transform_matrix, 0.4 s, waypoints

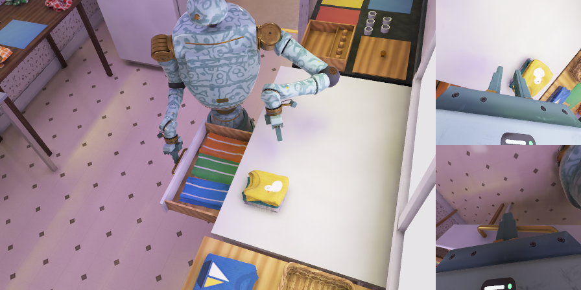R 339 -265 716, 36 2 -93, -85 41 -32, 0. L 428 246 963, 34 13 -93, 94 -1 34, 24. Base. Camera 1469 109 2279, -61 -8 -79, 2 99 -11
right matrix: -0.380 -0.853 0.358 0.339 -0.910 0.415 0.023 -0.265 -0.168 -0.317 -0.933 0.716; gripper: 0.000
left matrix: -0.040 0.939 0.342 0.428 0.991 -0.006 0.130 0.246 0.124 0.344 -0.931 0.963; gripper: 0.024
base: 0.000 0.000 0.000

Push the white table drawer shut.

right matrix: -0.370 -0.840 0.397 0.359 -0.900 0.430 0.071 -0.214 -0.231 -0.331 -0.915 0.715
left matrix: -0.041 0.940 0.337 0.429 0.991 -0.005 0.133 0.246 0.127 0.340 -0.932 0.962
base: 0.000 0.000 0.001
